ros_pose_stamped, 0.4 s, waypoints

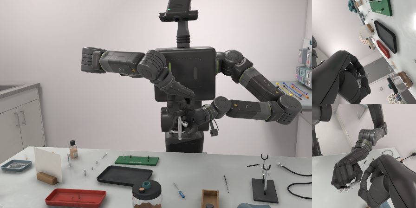R 438 -33 219, -3 4 -100, -51 86 5, 0, tips 18 38 106, 19 51 108, 6 44 68, -10 41 61, -21 40 55. L 446 -45 151, 91 -33 -24, 34 94 1, 0, tips 18 -35 106, 19 -55 108, 7 -45 62, -10 -43 56, -22 -42 51. Base. Camera 1378 -68 502, -97 -5 -24, -4 100 -4
right_pose: {position: {x: 0.4385, y: -0.0335, z: 0.2195}, orientation: {x: 0.267, y: -0.963, z: -0.023, w: 0.007}}
right_gripper: {position: 0.0000}
right_thumb: {thumb_x: 0.0177, thumb_y: 0.0383, thumb_z: 0.1061}
right_index: {index_x: 0.0192, index_y: 0.0509, index_z: 0.1078}
right_middle: {middle_x: 0.0063, middle_y: 0.0437, middle_z: 0.0678}
right_ring: {ring_x: -0.0096, ring_y: 0.0412, ring_z: 0.0605}
right_little: {little_x: -0.0212, little_y: 0.0401, little_z: 0.0550}
left_pose: {position: {x: 0.4456, y: -0.0447, z: 0.1512}, orientation: {x: 0.141, y: 0.775, z: -0.105, w: 0.608}}
left_gripper: {position: 0.0000}
left_thumb: {thumb_x: 0.0179, thumb_y: -0.0353, thumb_z: 0.1057}
left_index: {index_x: 0.0187, index_y: -0.0549, index_z: 0.1076}
left_middle: {middle_x: 0.0066, middle_y: -0.0454, middle_z: 0.0624}
left_ring: {ring_x: -0.0098, ring_y: -0.0435, ring_z: 0.0559}
left_little: {little_x: -0.0224, little_y: -0.0425, little_z: 0.0510}
base: {forward: 0.0000, left: 0.0000, turn_left: 0.000}

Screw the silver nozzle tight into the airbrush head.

right_pose: {position: {x: 0.4407, y: -0.0354, z: 0.2202}, orientation: {x: -0.020, y: -1.000, z: -0.023, w: -0.004}}
right_thumb: {thumb_x: 0.0184, thumb_y: 0.0414, thumb_z: 0.1044}
right_index: {index_x: 0.0194, index_y: 0.0483, index_z: 0.1063}
right_middle: {middle_x: 0.0062, middle_y: 0.0436, middle_z: 0.0676}
right_ring: {ring_x: -0.0097, ring_y: 0.0404, ring_z: 0.0608}
right_little: {little_x: -0.0210, little_y: 0.0400, little_z: 0.0549}
left_pose: {position: {x: 0.4457, y: -0.0446, z: 0.1514}, orientation: {x: 0.140, y: 0.775, z: -0.105, w: 0.607}}
left_thumb: {thumb_x: 0.0204, thumb_y: -0.0553, thumb_z: 0.0937}
left_index: {index_x: 0.0239, index_y: -0.0350, index_z: 0.0925}
left_middle: {middle_x: 0.0066, middle_y: -0.0454, middle_z: 0.0619}
left_ring: {ring_x: -0.0099, ring_y: -0.0435, ring_z: 0.0560}
left_little: {little_x: -0.0216, little_y: -0.0421, little_z: 0.0502}
